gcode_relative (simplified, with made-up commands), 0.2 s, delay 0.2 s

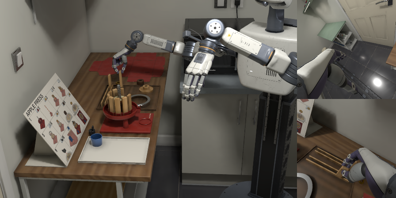R 149 -835 145, 22 13 -97, 54 -84 0, 6, tips 15 35 124, 24 56 125, 6 56 125, -10 42 56, -22 41 51. L 621 -71 417, 0 0 -100, -100 0 0, 96, tips 15 12 123, 21 -106 124, 4 -106 125, -13 -107 122, -28 -104 102. Base. Camera 1753 583 1059, -71 -54 -46, -59 81 -4

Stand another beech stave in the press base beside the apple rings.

T1 G91 G1 X31.1 Y33.7 Z10.6 A-0.3 B-0.3 C1.9 S0.0
